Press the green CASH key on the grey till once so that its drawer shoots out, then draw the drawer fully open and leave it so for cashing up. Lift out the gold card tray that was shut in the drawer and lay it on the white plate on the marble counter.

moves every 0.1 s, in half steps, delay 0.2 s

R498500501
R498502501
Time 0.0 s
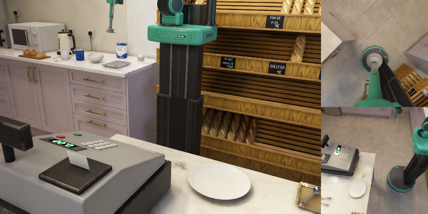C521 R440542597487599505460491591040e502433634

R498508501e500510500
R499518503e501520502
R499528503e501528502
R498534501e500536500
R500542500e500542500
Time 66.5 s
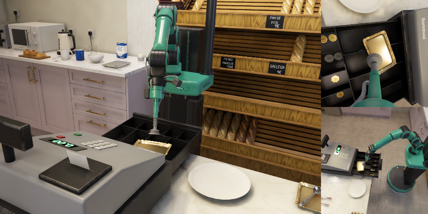C521 R494619482496592461446465424040e504525581

R495520476502500499500
R499530496504500499500
R503522514504500500500
R506508526
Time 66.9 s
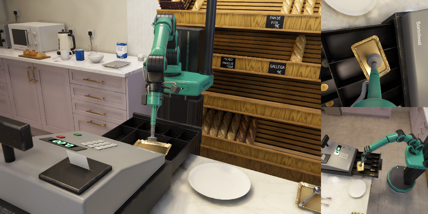C521 R493622475496592462446466423040e503531576

R508500527502498499500
R508498527
R508500533504500499500
R511500541504500500500
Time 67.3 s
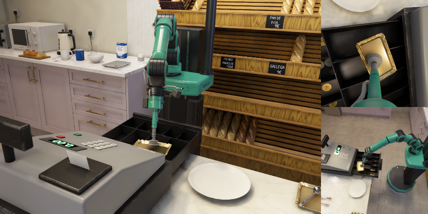C521 R494625479496593464446468422040e503530576

R515498544504498500500
R515498546504496499500
R513498546504498499500
R513500544504498499500
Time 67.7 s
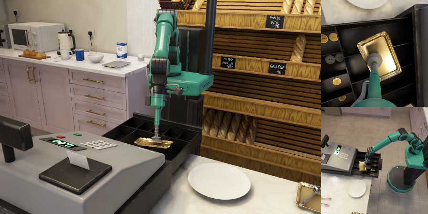C521 R497625487497594467447471421040e505524581

R514500542504498500500
R512498536504498500500
R509498529
R503498520504500499500
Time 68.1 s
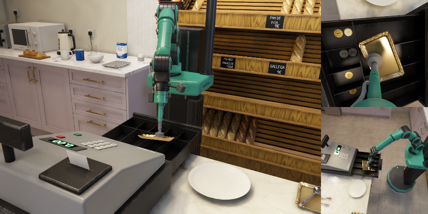C521 R500626496498595470448473419040e506519586

R499494509506500500500
R496488495508500499500
R496488491512500498500
R495488491512500498500
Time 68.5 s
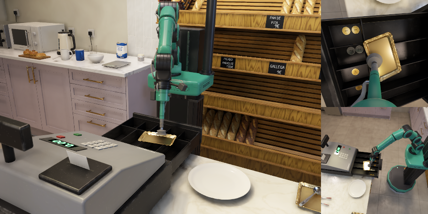C521 R501625499498596472448475418040e506519587

R497492497506500500500
hold
R499496503
R499496503
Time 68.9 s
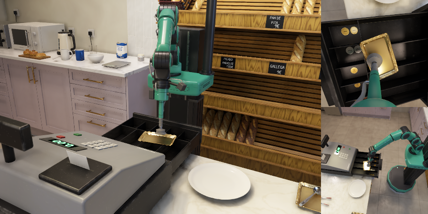C521 R500624497499598480448482416040e506522583

hold
hold
R493500494500502500500
R488502485
R485504482500502500500
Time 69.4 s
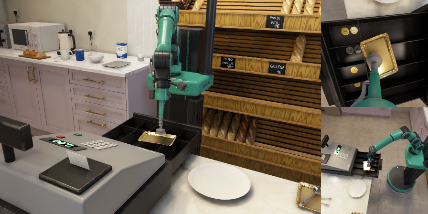C521 R500623497499598479448482417040e506522583

R486506486500502500500
R492508490502502499500
R497510497
R498514501
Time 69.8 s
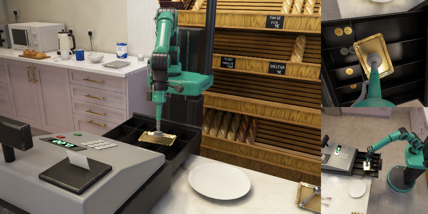C521 R497625493498598480447482417040e504526579

R499514498
R499516498
R499516498
R499516498
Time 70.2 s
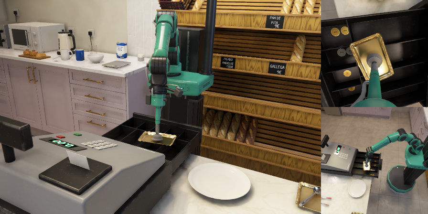C521 R497628492499598481446483417040e504528578

R499516498
hold
R499504503
R499502503
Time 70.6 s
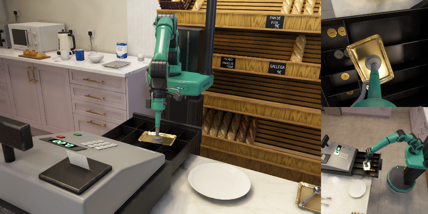C521 R497631491499598481446483417040e504530576

hold
R499502503500500500460
hold
hold
hold
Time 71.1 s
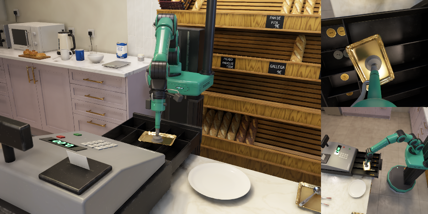C521 R497631491499598481446483417040e504531576

hold
hold
hold
hold
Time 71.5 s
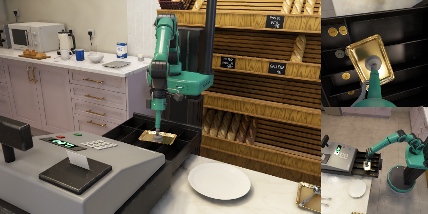C521 R497631492498598481446483417000e504532576

hold
hold
hold
R499502496
R500504494
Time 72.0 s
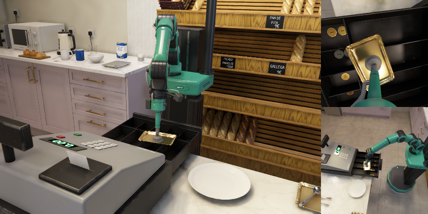C521 R497631491498598481446483417000e504532575

hold
R499504496
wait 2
R504490494
R512472491500498500500
R525444482498494501500
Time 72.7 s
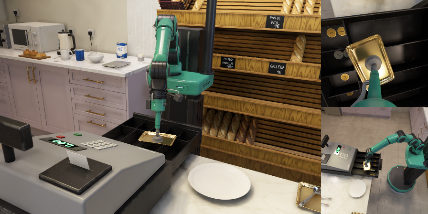C521 R497631491499598481446483417000e504532575

R541428474494490500500
R561438464489488500500
R575462454483486500500
R583484449477484500500
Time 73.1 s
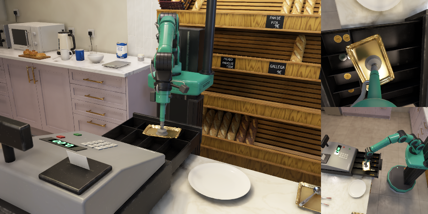C521 R503621488499598479450482416000e507530576

R586494446473484497500
R589500447473484497500
R586504446473484497500
R580518440475484497500
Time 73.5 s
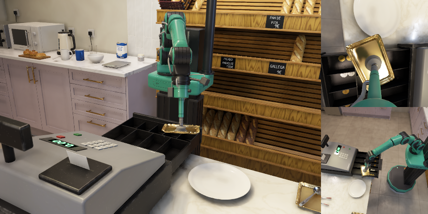C521 R521615478502594465459469414000e514529577

R571532432476484499500
R556550427479484502500
R542558426482486503500
R532562432484486504500
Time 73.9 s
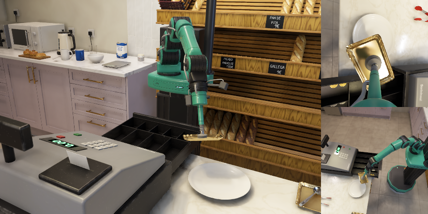C521 R539620464508585449470453417000e521540571

R526556439486488503500
R517544451488492502500
R514532463491494504500
R509518477494496502500
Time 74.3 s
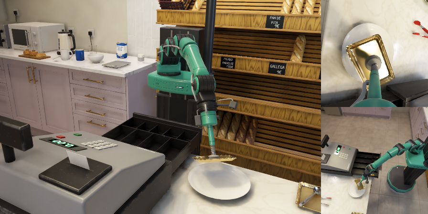C521 R546632451511581442479445419000e524558564

hold
hold
hold
hold
